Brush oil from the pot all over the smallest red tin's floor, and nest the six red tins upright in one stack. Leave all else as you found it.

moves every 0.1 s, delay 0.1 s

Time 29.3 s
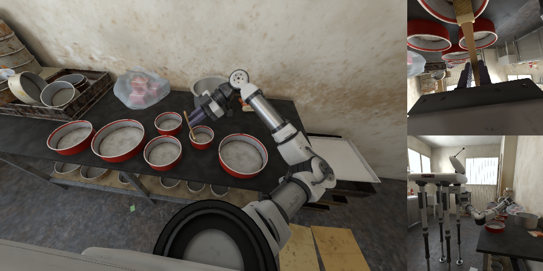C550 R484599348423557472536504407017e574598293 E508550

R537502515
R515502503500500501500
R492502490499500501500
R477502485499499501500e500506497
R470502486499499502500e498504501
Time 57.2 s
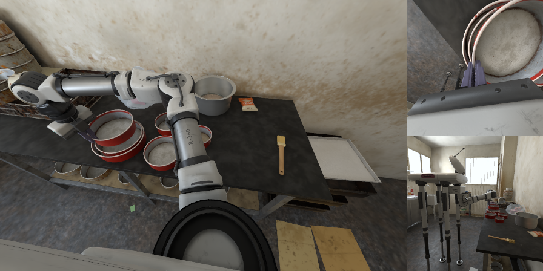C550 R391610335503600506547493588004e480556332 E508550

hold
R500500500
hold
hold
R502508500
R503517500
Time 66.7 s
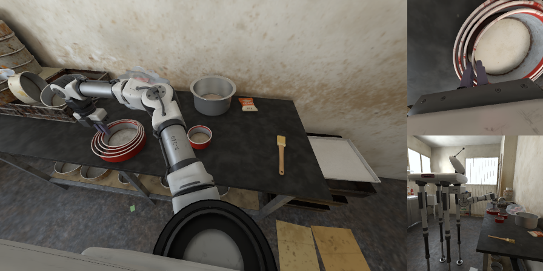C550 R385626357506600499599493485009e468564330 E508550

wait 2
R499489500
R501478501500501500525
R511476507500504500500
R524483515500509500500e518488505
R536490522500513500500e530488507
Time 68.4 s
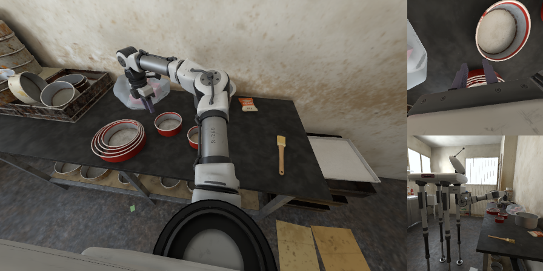C550 R434614385505600495573493432034e504556334 E508550

R513512508
R504511503500501499500
R501505501
R500501500
hold
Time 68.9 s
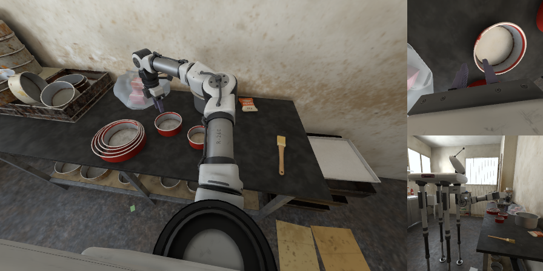C550 R442618389505600495566493425034e508558334 E508550

hold
R500507499
R501514499
R501520499500501500500
R500521499e502508501
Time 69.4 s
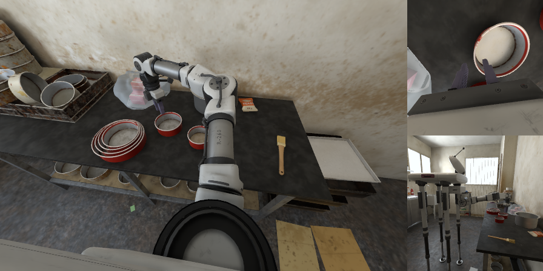C550 R442622389505600495566493425034e509559334 E508550

R500519499e502505500
R501514499
hold
R500502500
hold
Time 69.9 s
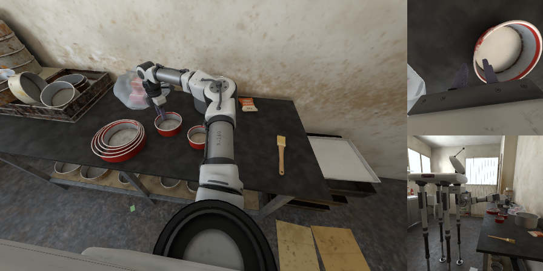C550 R442629389505600495566493425034e510562335 E508550

R500501500500500500466
hold
hold
hold
hold
hold
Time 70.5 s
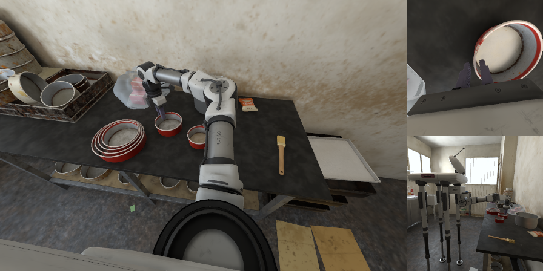C550 R442629389505600495566493425014e510563335 E508550

hold
hold
hold
hold
R500489500
R500476500
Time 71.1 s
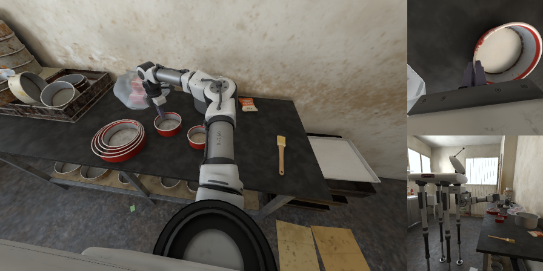C550 R442629389505600495566493425005e510563335 E508550

R500463500
R498456499e495478496
R489458495500504500500
R478467490500508500500
R468483486500511500500
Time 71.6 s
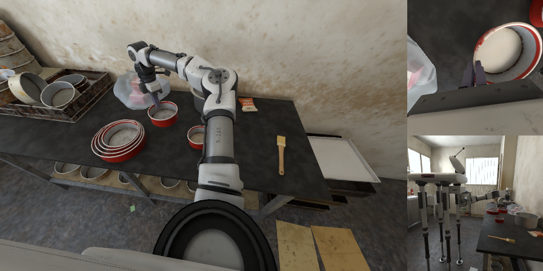C550 R439609387504600495563494422005e508554333 E508550

R463496484500513500500
R460502482499514500500e474498499
R460503481499514500500
R461503481500514500500
R462503481500514500500
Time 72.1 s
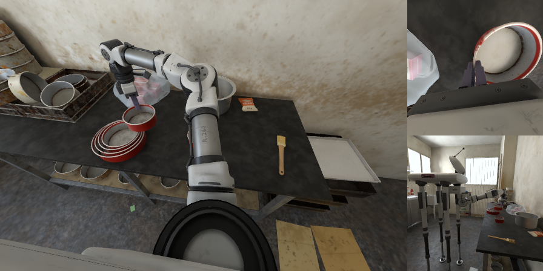C550 R419607378503600493542493409005e495552333 E508550

R463502481500513500500
R466502482500512500500
R475502487500509500500e481498496
R484501492500506500500
R492500496500503500500
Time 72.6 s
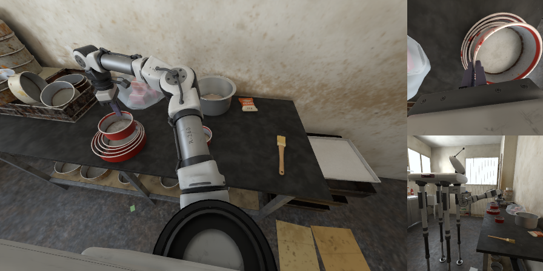C550 R402609370501600493522493403005e482553332 E508550

R496500497
hold
hold
R500499500500501500500
hold
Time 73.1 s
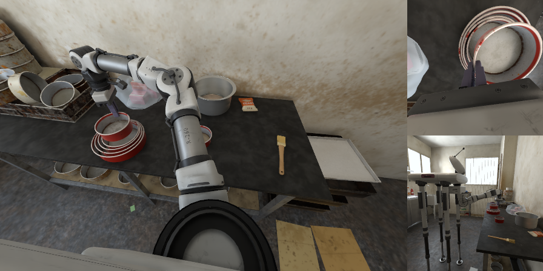C550 R401609369501600493520493402005e481552331 E508550

hold
R501508501
R501517501
R501524500
R501524498
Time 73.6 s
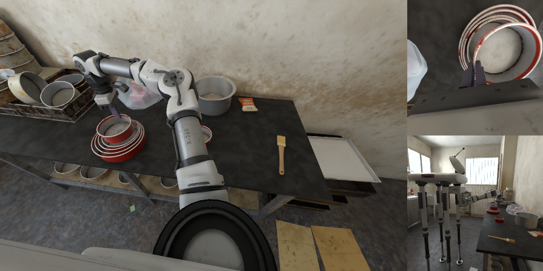C550 R401613369501600493519493402005e481554332 E508550

R501521498
R501518498
R500515499
R500511500e500501500
R500507500e499500500
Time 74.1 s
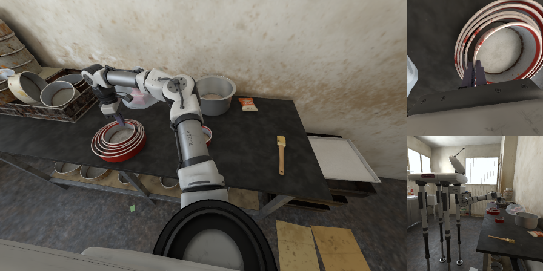C550 R401624368501600493519493402005e482560333 E508550

R500503500500499500510
R500501500500499500504
hold
hold
hold
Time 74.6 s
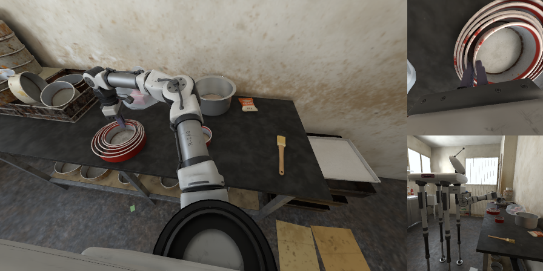C550 R401625368501600494520494402015e482560333 E508550

hold
hold
hold
R500489500
R502478501500500500526
R514477500500496500500
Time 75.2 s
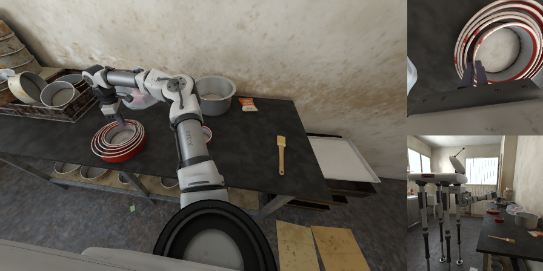C550 R401622368501600493520493402008e482559333 E508550

R530483498500491500500e530485501
R544490497500486500500e542487502
R551495495499484500500e550490500
R554498494499483500500e553492497
R555498494500482500500e553493494
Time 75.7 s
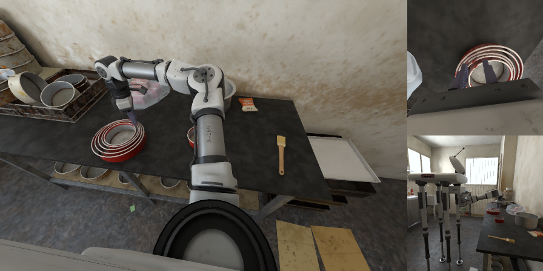C550 R421616367502600494540493409034e499553333 E508550

R555497494500482500500e552495491
R555498495499483500500e549497489
R555498495499483499500e548497486
R555498494500482499500e547498483
R555497494500482500500e546499480
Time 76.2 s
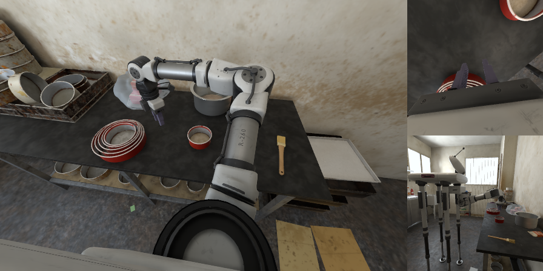C550 R450615364504600495568494427034e527550328 E508550

R555498495499483500500e544500478
R552499495499484500500e541501477
R547501495500485500500e536503478
R531506497500490499500e523505486
R515512498499495499500e510506495
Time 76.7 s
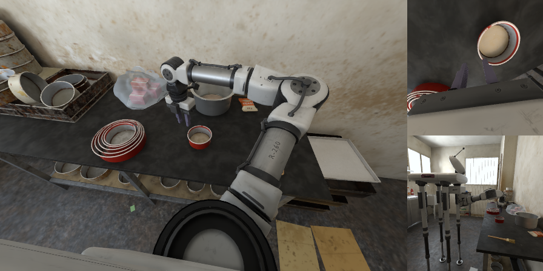C550 R478614361505600497586494450034e550550316 E508550

R505511500
R502506500500500500500
hold
R500500500
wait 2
R500507500
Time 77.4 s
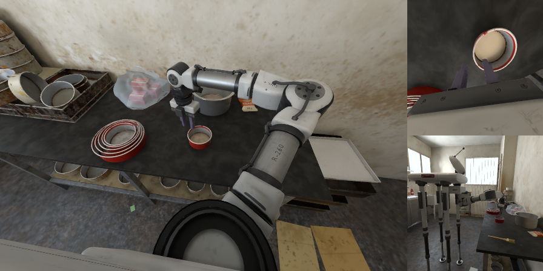C550 R480618361506600497587493452034e553552314 E508550

R501515501
R501520501
R501521501
R501518501
R501514500e500504501
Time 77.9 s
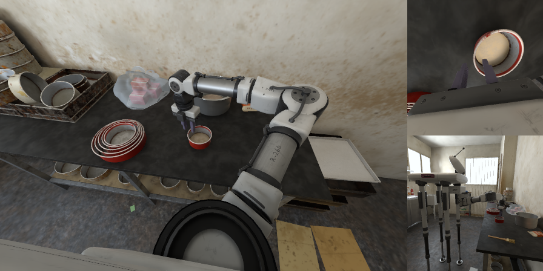C550 R480625361506600497587493452034e553557315 E508550

R501507500
hold
hold
R500500500500500500466
hold
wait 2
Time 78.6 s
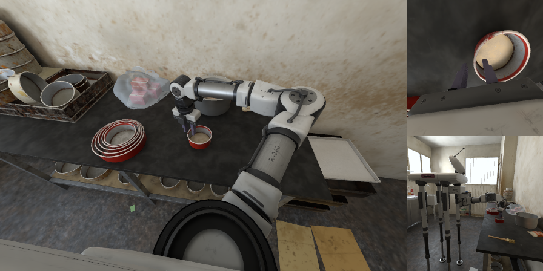C550 R481629361506600496587493452034e553558316 E508550

hold
hold
hold
hold
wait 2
R500489500
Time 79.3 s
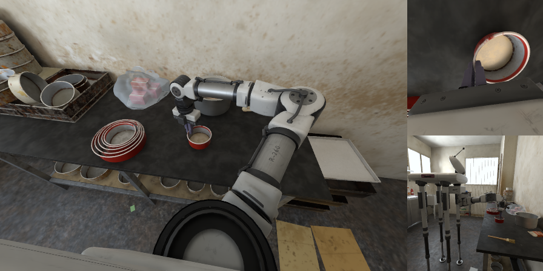C550 R481629361506600496587493452005e553558316 E508550

R500476500
R500463500
R498456500e496478495
R488457501500502500500e488476500
R476464501500506500500
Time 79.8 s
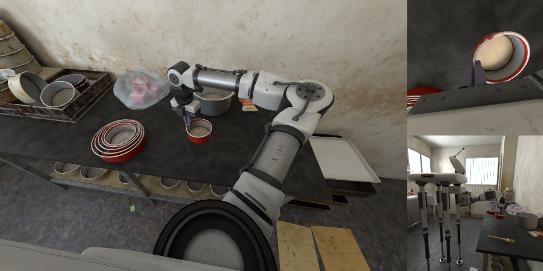C550 R480615361506600497587493452005e553551314 E508550

R463480502500509499500
R455494503500511500500
R451502503500511500500e464512525
R451503502500512500500
R451503502500512500500
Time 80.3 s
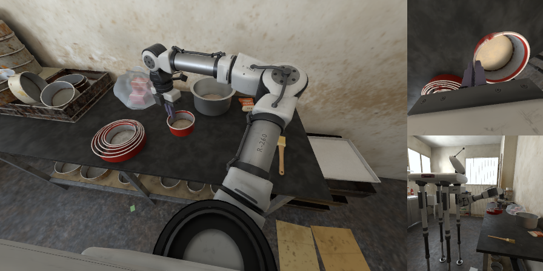C550 R461605362506600496578493438005e538548322 E508550

R451501502500512500500
R452502502500512500500
R452502501500512500500e457500510
R452502501501511500500e457499507
R452501501501511500500e456502506
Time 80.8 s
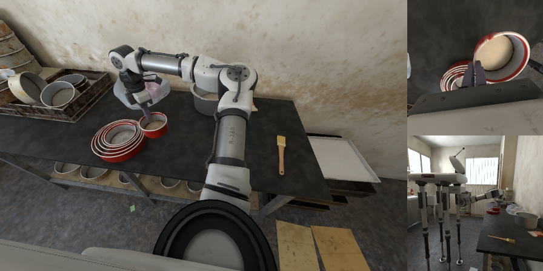C550 R435607363505600494563492422005e515550331 E508550

R452501501500512500500e455504504
R453502501500512500500e455503501
R455502501501511500500e457505499
R459501501501510500500e460505497
R469501500500508501500e470503497
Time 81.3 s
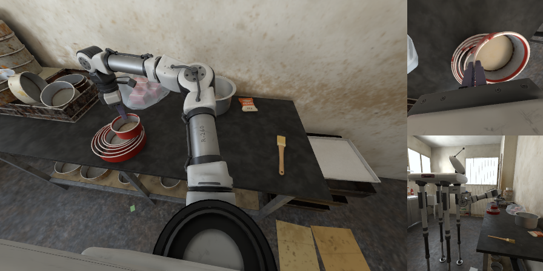C550 R409608364504600494544493411005e491552333 E508550

R480501500500505501500
R490500500
R496500500500501500500
hold
hold
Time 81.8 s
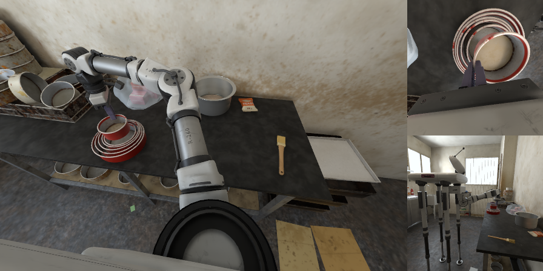C550 R399608364502600493537493407005e481554332 E508550

hold
R500508501
R501517501
R501523500
R501523498
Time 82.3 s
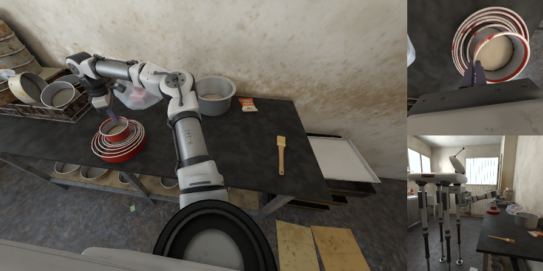C550 R399613364502600493536493407005e481556332 E508550

R501522498
R501518499
R501514499e500503501
R500510499
R500506500
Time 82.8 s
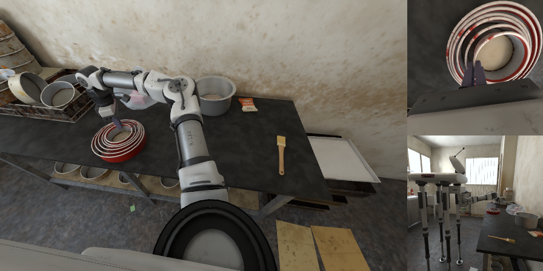C550 R400623364503600493537493407005e482560333 E508550

R500504500500500500510
R500501500500500500505
R500501500
hold
hold
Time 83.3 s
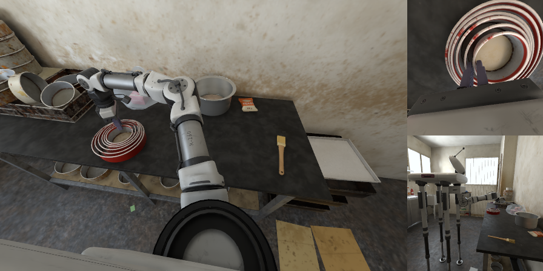C550 R400624363502600493537493407009e482561334 E508550

hold
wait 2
R500490501
R500479501
R499470499
R499465495500500500540
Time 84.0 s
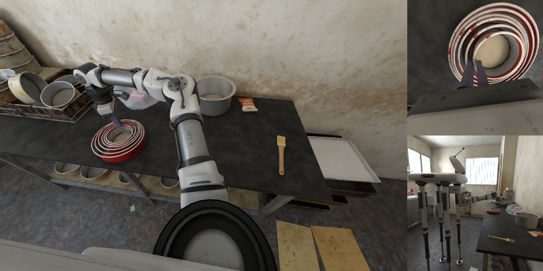C550 R400618364502600493537493407009e482559333 E508550

R499460490500500500540e500477494
R498456485500500500540
R498456483500500499540
R497461483500500500540
R498472487500500500540
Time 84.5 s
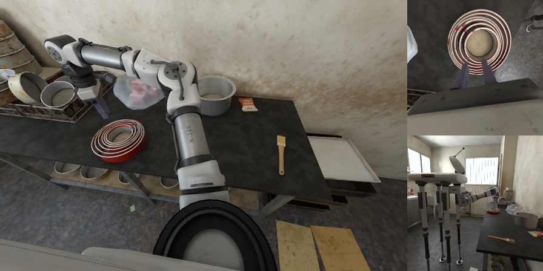C550 R399596357503600494536493407037e482548330 E508550

R499482491500500500540
R499490496500500500540
R499495498499500500539
hold
hold
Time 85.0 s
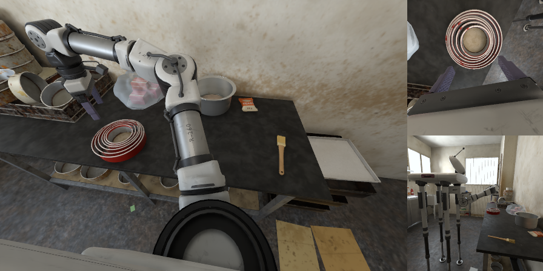C550 R398589354502600493536493407107e482544329 E508550

hold
hold
hold
hold
hold
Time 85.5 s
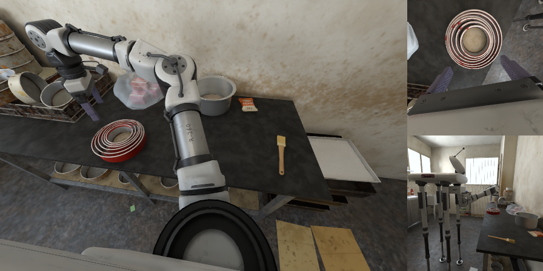C550 R398589354502600493536493407110e482544328 E508550

hold
hold
hold
hold
hold
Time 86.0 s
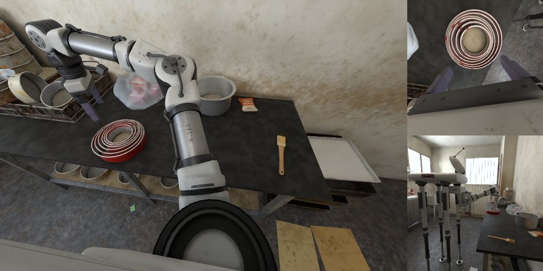C550 R398589354502600493536493407110e482544329 E508550

done
